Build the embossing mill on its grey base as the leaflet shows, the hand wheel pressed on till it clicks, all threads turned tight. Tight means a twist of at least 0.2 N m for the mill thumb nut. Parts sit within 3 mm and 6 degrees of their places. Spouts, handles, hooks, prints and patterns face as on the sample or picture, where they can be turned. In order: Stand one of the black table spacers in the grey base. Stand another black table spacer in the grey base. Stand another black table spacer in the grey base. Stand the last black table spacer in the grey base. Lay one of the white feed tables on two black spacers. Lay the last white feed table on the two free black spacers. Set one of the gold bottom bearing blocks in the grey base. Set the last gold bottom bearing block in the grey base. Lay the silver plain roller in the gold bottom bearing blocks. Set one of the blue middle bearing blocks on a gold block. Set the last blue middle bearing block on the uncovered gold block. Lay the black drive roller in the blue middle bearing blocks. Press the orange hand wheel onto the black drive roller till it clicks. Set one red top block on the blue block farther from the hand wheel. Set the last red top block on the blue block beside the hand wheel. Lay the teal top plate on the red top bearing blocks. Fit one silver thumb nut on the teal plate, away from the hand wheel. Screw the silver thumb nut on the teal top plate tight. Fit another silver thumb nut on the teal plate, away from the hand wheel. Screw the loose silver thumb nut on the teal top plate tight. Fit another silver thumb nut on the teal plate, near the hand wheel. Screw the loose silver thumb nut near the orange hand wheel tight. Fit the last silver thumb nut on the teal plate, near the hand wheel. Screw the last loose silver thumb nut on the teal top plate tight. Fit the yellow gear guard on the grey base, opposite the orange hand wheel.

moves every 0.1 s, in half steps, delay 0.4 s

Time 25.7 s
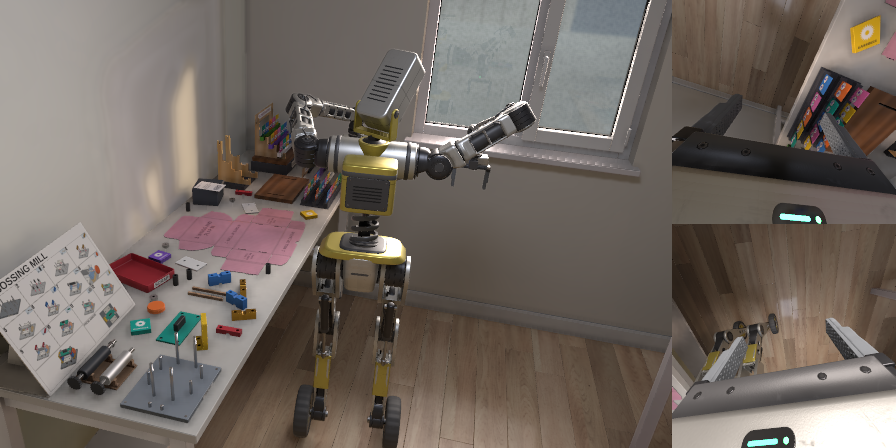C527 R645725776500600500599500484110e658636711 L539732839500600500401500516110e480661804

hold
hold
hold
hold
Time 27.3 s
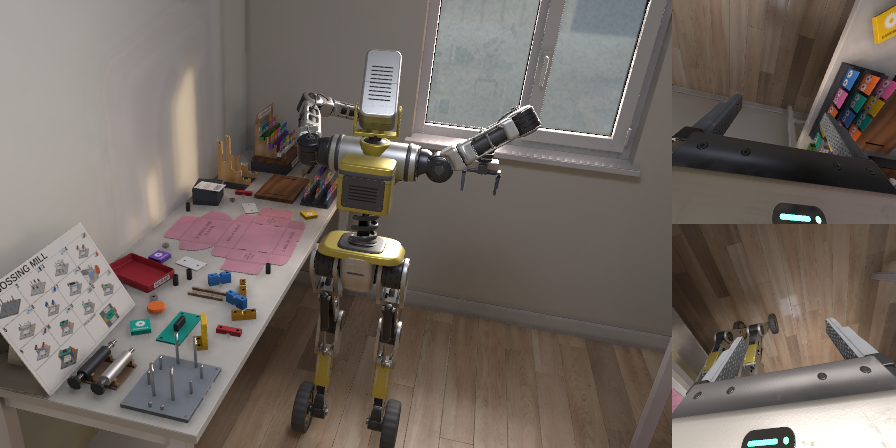C527 R650725768500600500597500477110e658636705 L547732839500600500403500523110e485661807

hold
hold
hold
hold
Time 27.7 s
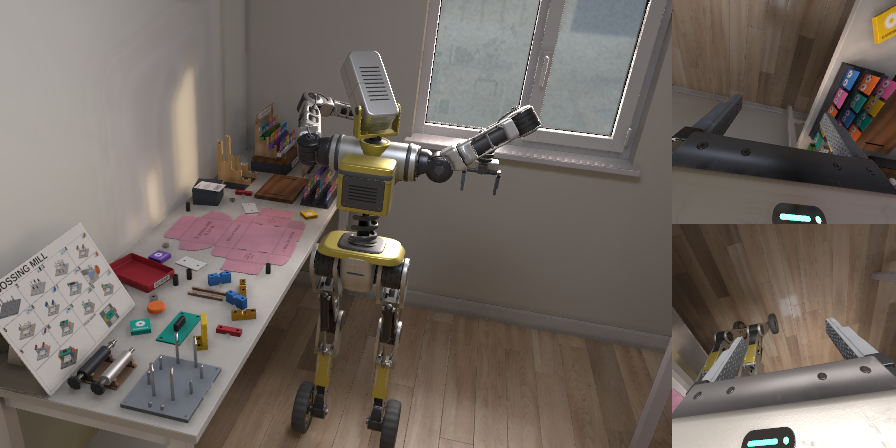C527 R650725768500600500597500477110e658636705 L547732839500600500403500523110e485661807

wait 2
L487502498500498500500
L473504496502494501500
L452506494503488499500
L432508493503482499460
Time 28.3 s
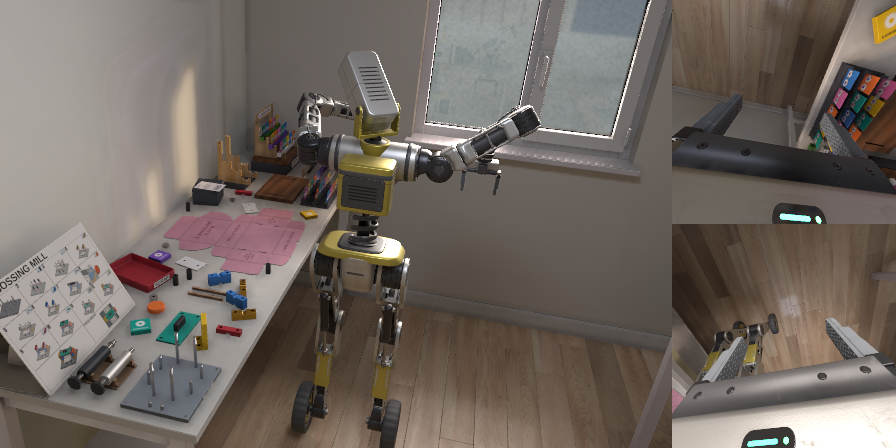C527 R650725768500600500597500477110e658636705 L547732839500600500403500523110e485661807

L413510490504478500460
L402512487504476500460e413490472
L398512485504476500461e412492465
L398512485504476500500e412502461
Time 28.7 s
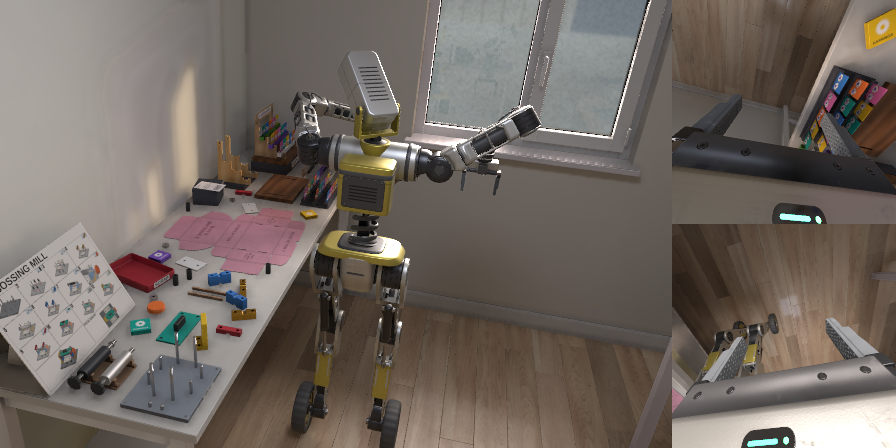C527 R650725768500600500597500477110e658636705 L537734838500600502401500515108e475660806

L395514486504474500500
L395514486504474502500e412528452
L395512486504474502500
L397514487504474502500e424538442
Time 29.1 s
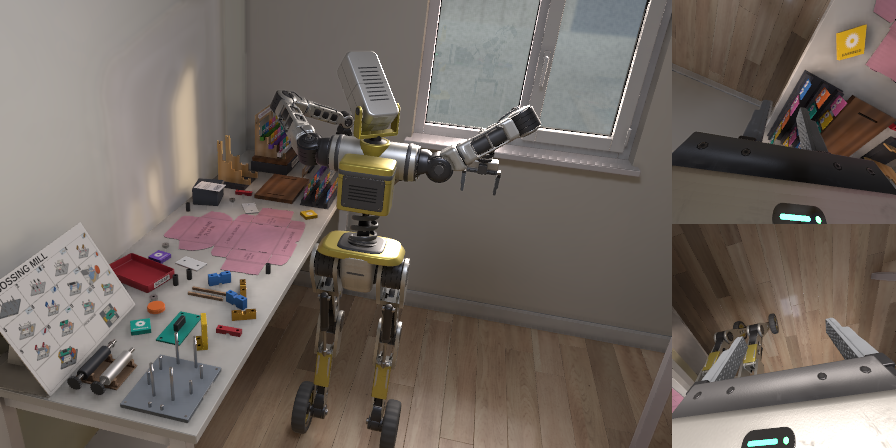C527 R650725768500600500597500477110e658637705 L515736835500600506400500496038e455659798

L397514487505476503500e429542436
L395514486505476503500
L395512486504474502500
L395512486504474502500
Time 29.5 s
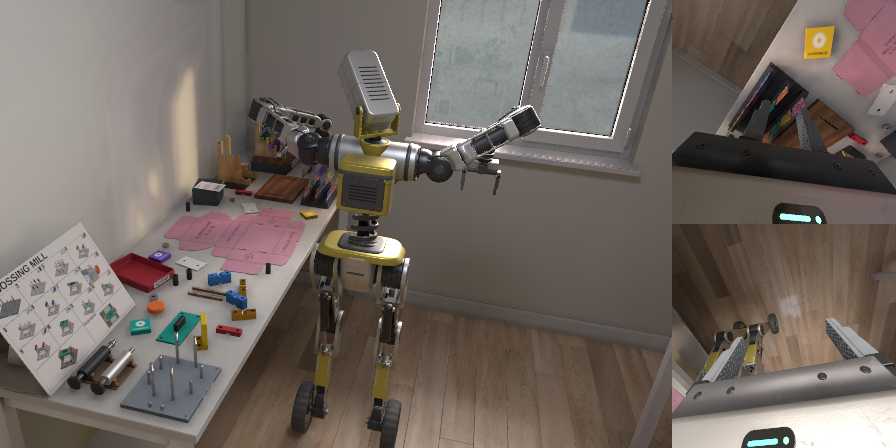C527 R650725768500600500597500477110e658636705 L492739832498600509403500476038e436666786

L395514486504474504500
L395512486504474504500
L395512486504476504500
L394514485503476504500
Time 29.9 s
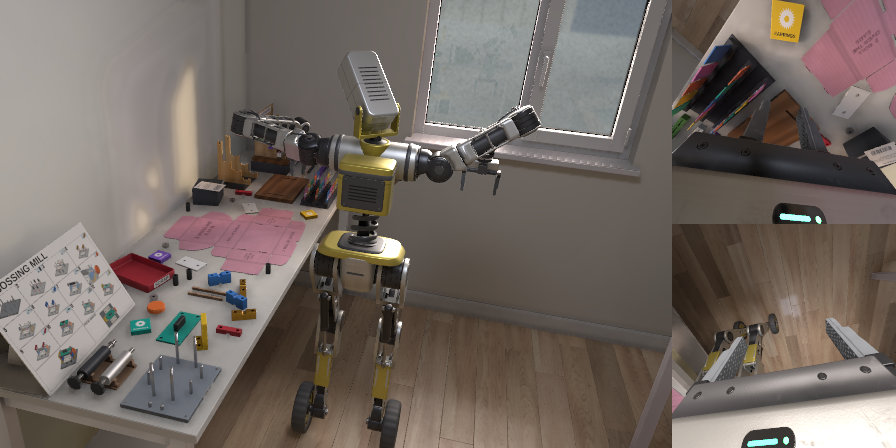C527 R650725768500600500597500477110e658636705 L472742829496599511408501460038e426673774

L395512486503474504500
L395512486504474504500
L395512486504474504500
L396514484503474504500
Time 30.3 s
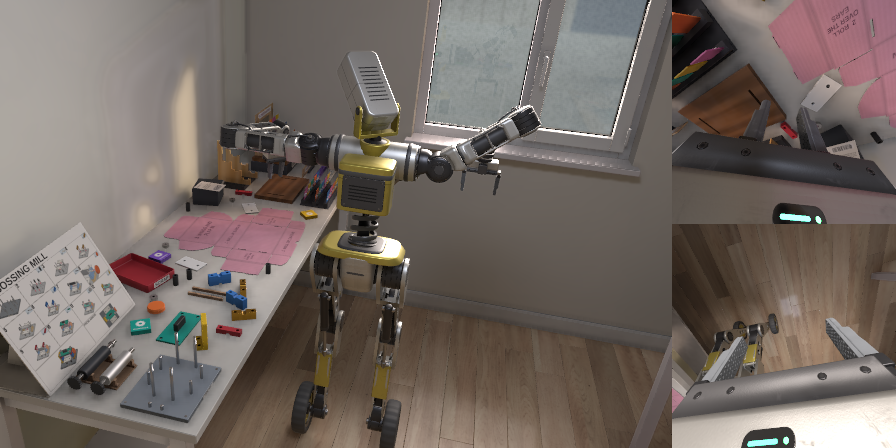C527 R650725768500600500597500477110e658636705 L448745826491599513418500443038e418680758

L395512486504476504500
L394512485504476504500e499516475
L394512483502474505500
L396512484502474505500
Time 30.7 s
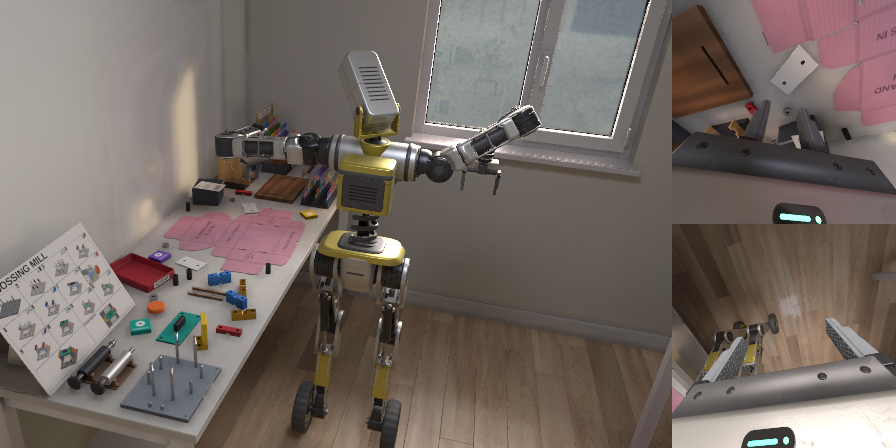C527 R650725768500600500597500477110e658636705 L422748822485598513433500426038e415685744

L396514484504474506500
L396514484504474506500
L398514485502476505500
L402514487502476505500e503498526
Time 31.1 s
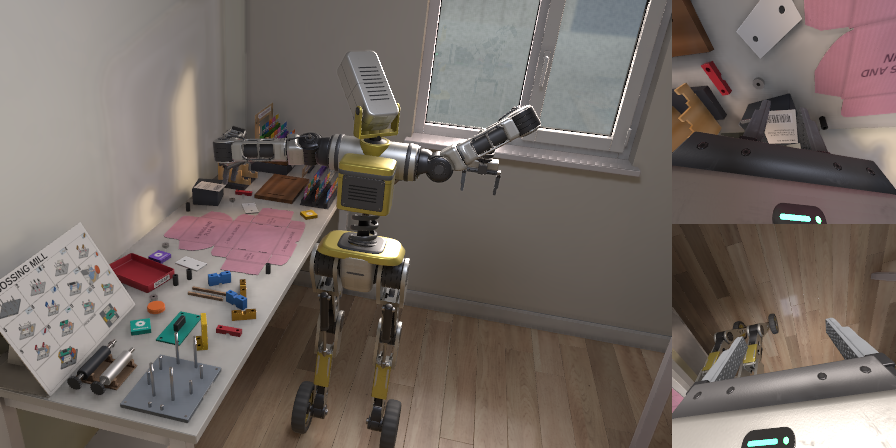C527 R650725768500600500597500477110e658636705 L401750819480597512446500416038e415687741

L417522488502480505500e503494530
L436532490501484503500e505484538
L458538495501490503500e505484538
L478538500e506488532
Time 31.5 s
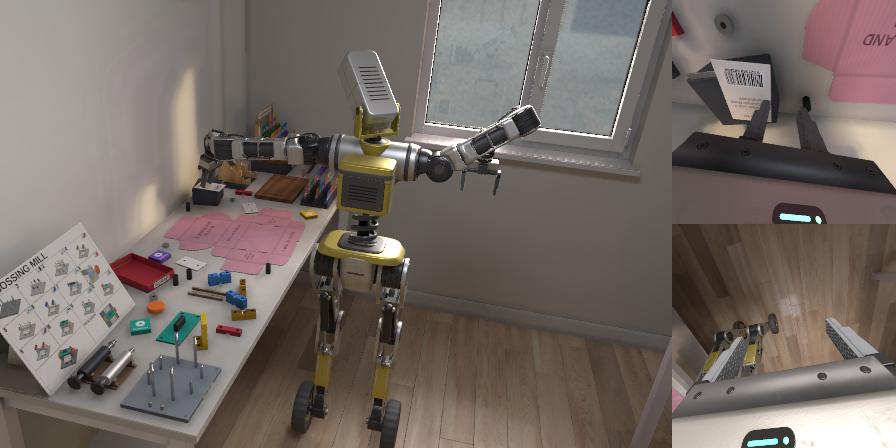C527 R650725768500600500597500477110e658636705 L375754815474596509466500406038e415686744

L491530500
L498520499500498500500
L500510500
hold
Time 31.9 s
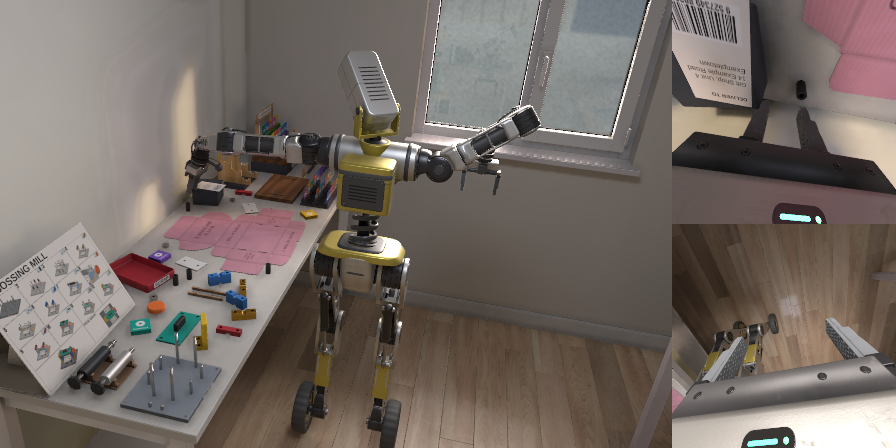C527 R650725768500600500597500477110e658636705 L365762813472596508473500404038e417683752

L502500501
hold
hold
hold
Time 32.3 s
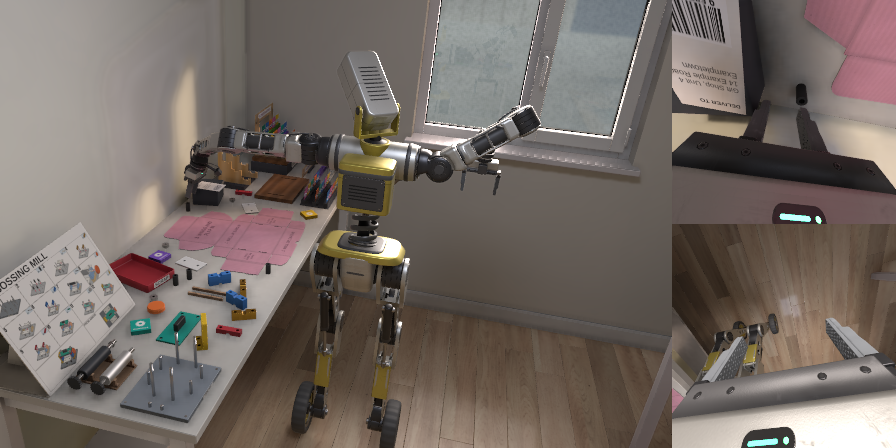C527 R650725768500600500597500477110e658636705 L365765813472596507474500403038e417683754

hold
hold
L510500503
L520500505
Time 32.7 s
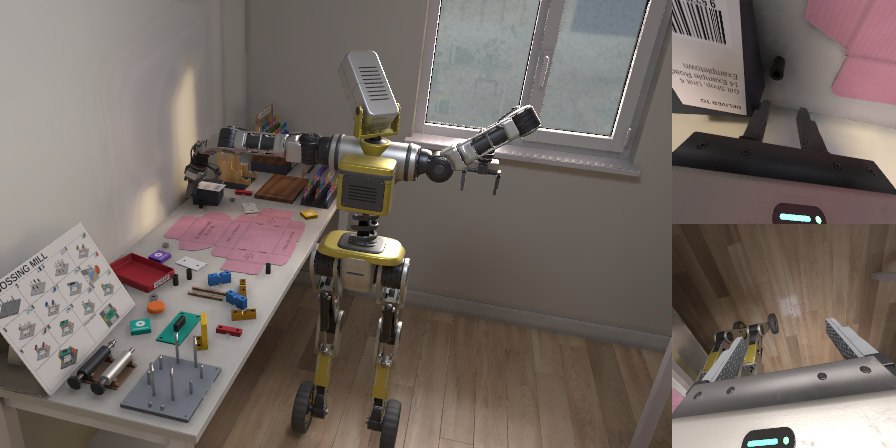C527 R650725768500600500597500477110e658636705 L365765813472596507474500403038e417683754

L527500509
L529500510502502501500
L528500507
L524498510
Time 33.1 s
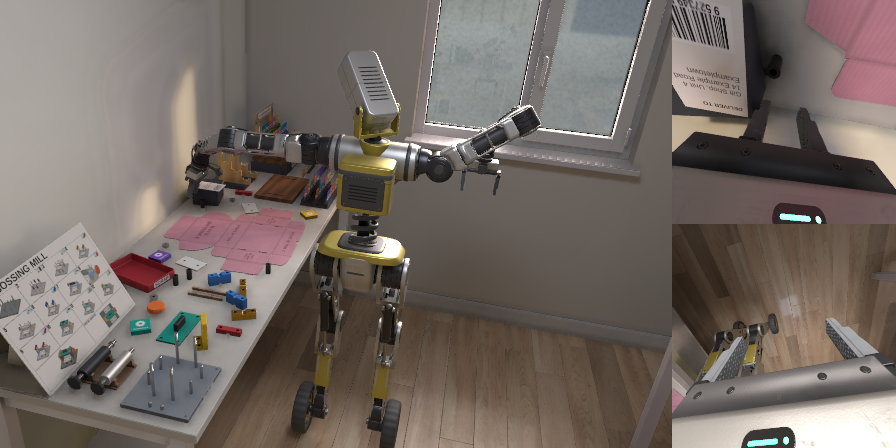C527 R650725768500600500597500477110e658636705 L367765814472596507474500403038e417683753

L518498509
hold
hold
hold
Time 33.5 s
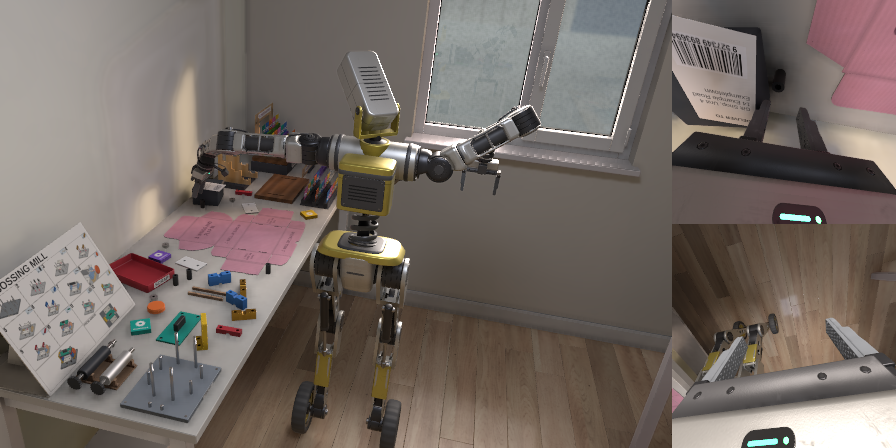C527 R649725768500600500597500477110e658636705 L372765815471595508474500403037e416683751

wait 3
L509502513
L512508517
L516518521
L519528525502504496500
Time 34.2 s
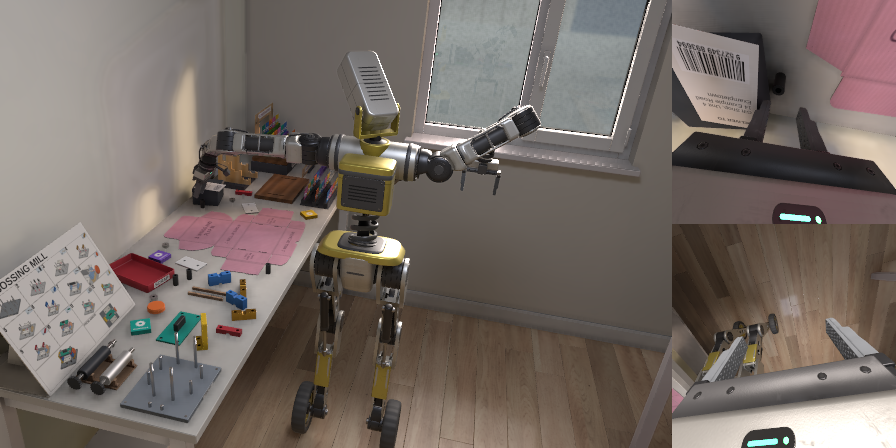C527 R650725768500600500597500477110e658636705 L373765815471595507474499403037e416683750

L518538527
L513546527
L510548525
L508552524497506496473
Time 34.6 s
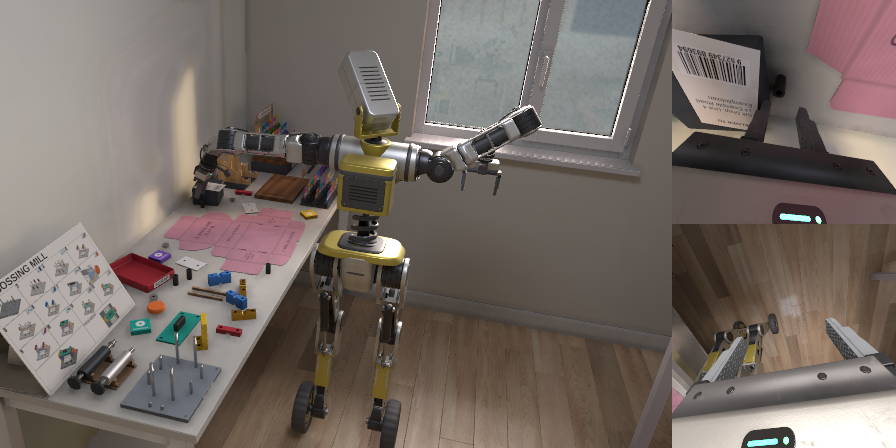C527 R650725768500600501597500477110e658636705 L374766815470595507475499403036e417683752

L494514508498500499500 B500500500
L490514493493498501516
R497496501 L487516485
hold
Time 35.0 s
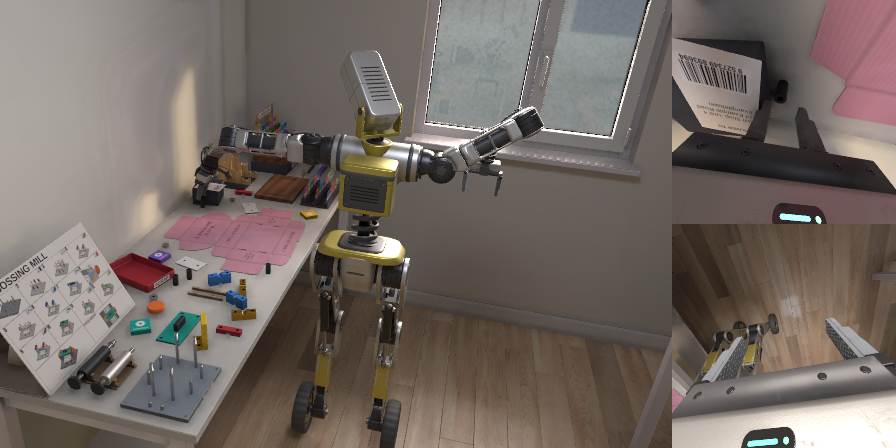C527 R651725767499600501597501477110e658636705 L375767817471595512475505403018e417683755

hold
L504494506
L503488504
L504476496
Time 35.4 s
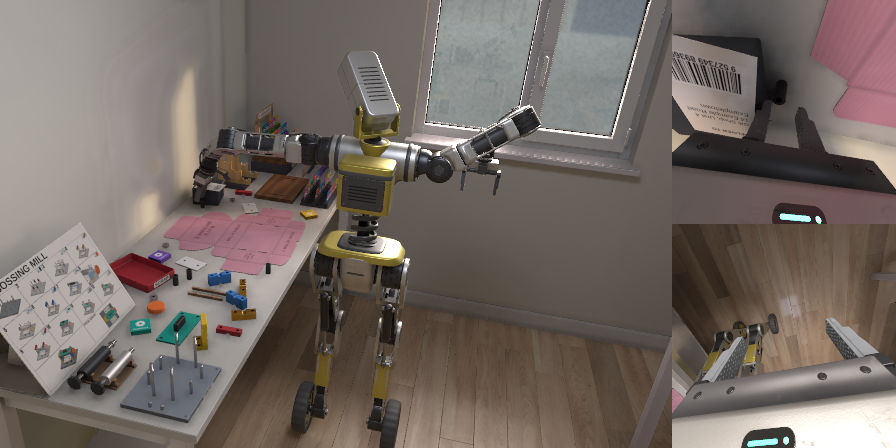C527 R650725768500600500597500477110e658636705 L373769815471595509476502403034e417683753

L504464487e491500464
L502460479e492498458
L501462476
L501472480
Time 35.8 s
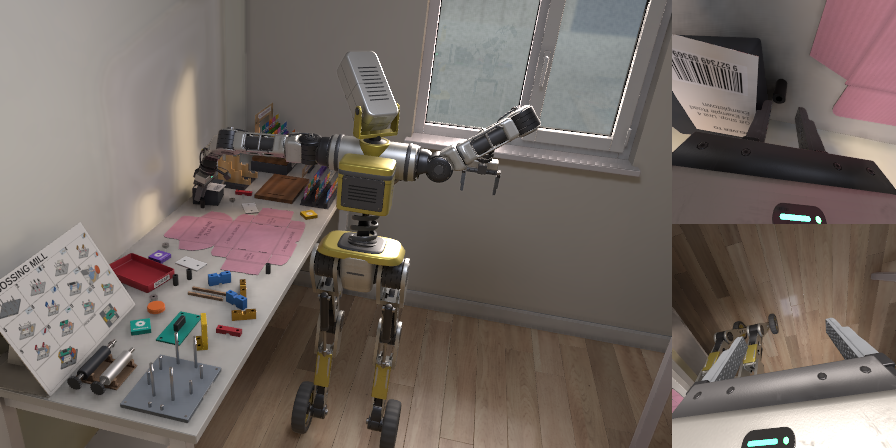C527 R650725769500600500597500477110e658636705 L374767815471595509476501403034e416683750

L502482487
R500500500 L500492496
L500498500
hold
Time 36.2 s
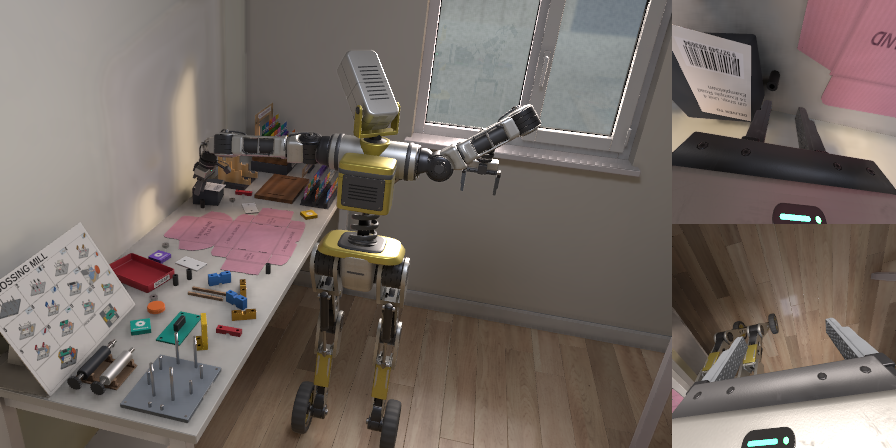C527 R650725769500600500597500477110e658636705 L374759811470595509476502403034e415683743

hold
hold
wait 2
L499500502500506500500
L501500503500514500500
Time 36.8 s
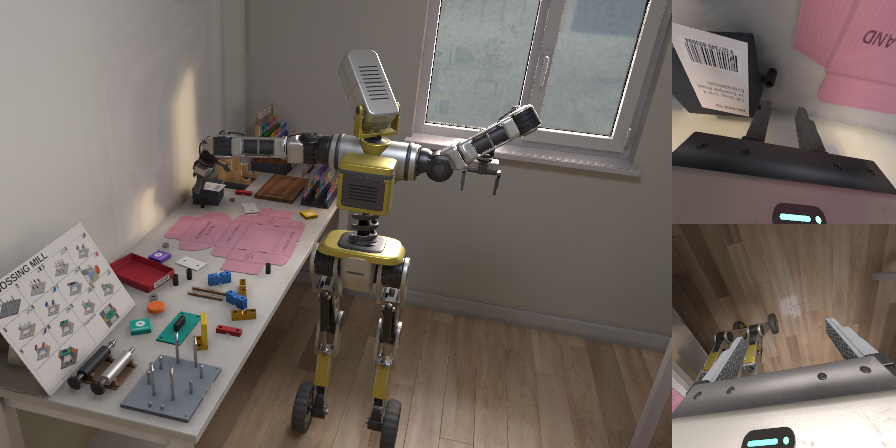C527 R650725768500600500597500477110e658636705 L375758810471595509476502403034e415684740

L500500504500526500500
L501500507500538500504
L500500509498550499500
L501500512498558499500
L502498514500560500500
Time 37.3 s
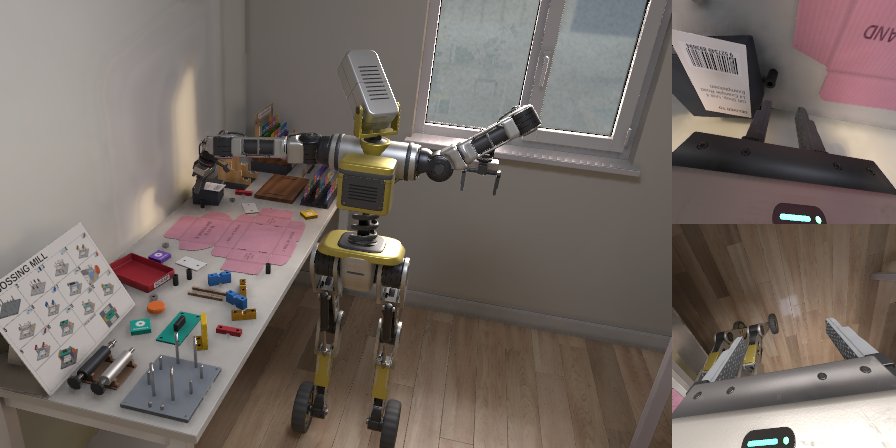C527 R650725769500600500597500477110e658636705 L375758810472595512465502406034e415684739

L503498513500560500500e501510494
L504500511500560500500
L504500511499560502500
L504498511499560502500
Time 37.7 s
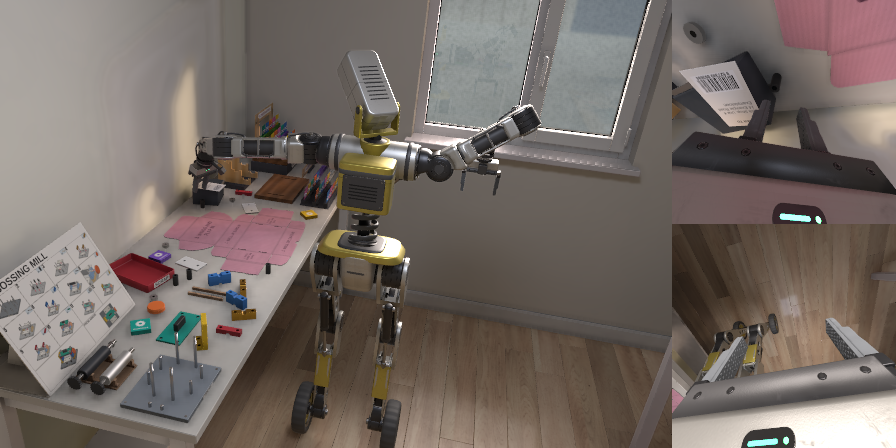C527 R650725769500600500597500477110e658636705 L375758812478595520434501425038e415684738

L504498511500560500500
L504500511500562500500
L502500510499560502500
L503498508499552502500
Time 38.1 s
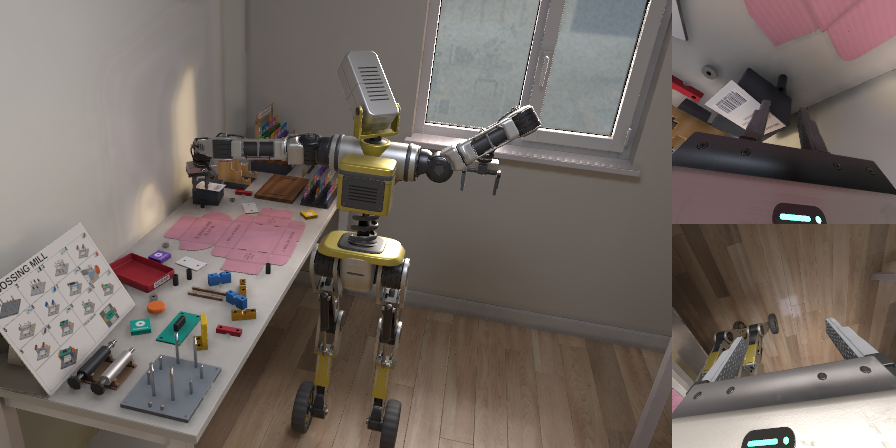C527 R650725769500600500597500477110e658636705 L376757815491595528406501467038e415685739

L502498505499544502500
L502500505500532500500
L501500503500520500500
L500500500
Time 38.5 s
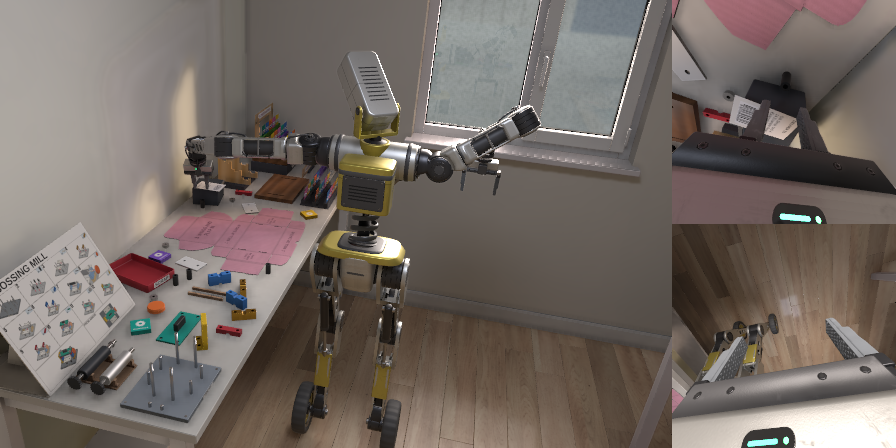C527 R650725769500600500597500477110e658636705 L376757817503596529400500510038e415685745

hold
hold
hold
hold
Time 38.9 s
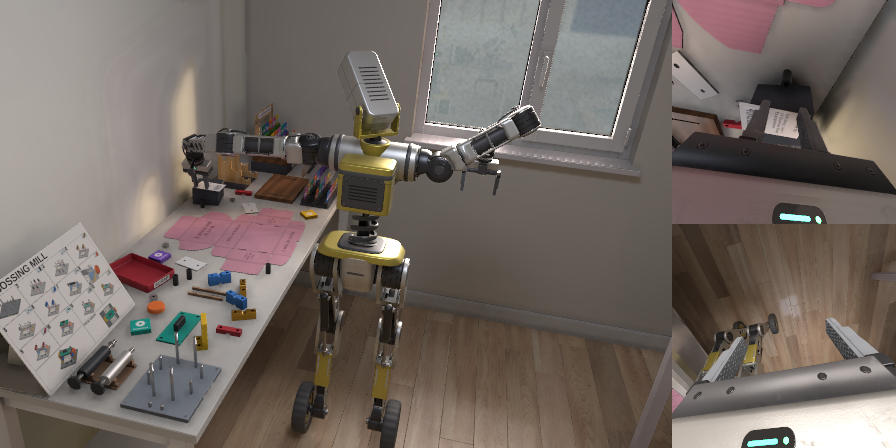C527 R650725769500600500597500477110e658636705 L376757818508596528403500526038e416684749

hold
L502506496
L501512494
L500524491e500492504
L501532494e502490514
L502540501500502500500
L501542507
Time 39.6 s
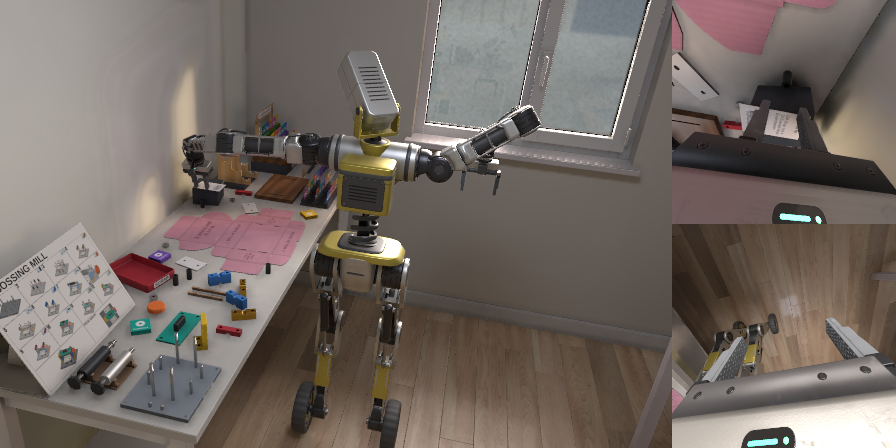C527 R650725768500600500597500477110e658636705 L377758817508596528403500526038e416684748

L499542506
L499540506501500503500
L499532506e513514529
L500522504e509512518
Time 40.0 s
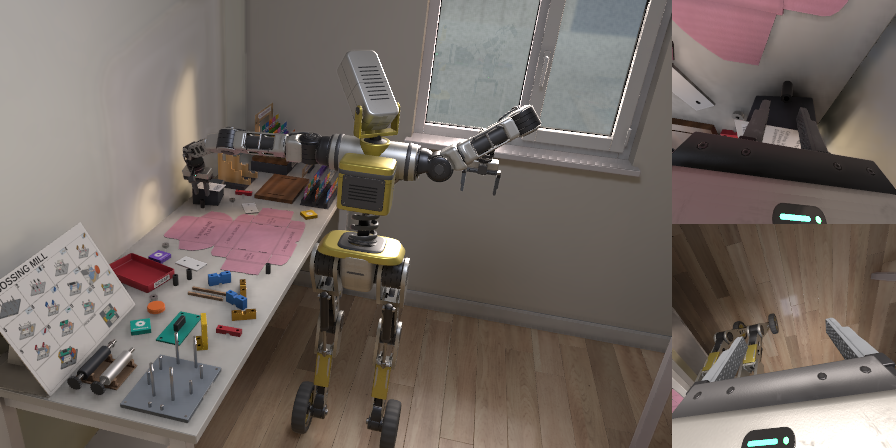C527 R650725768500600500597500477110e658636705 L377767817508596528404501527038e417683755

Le503508508
L502502501
hold
L500500500500500500470
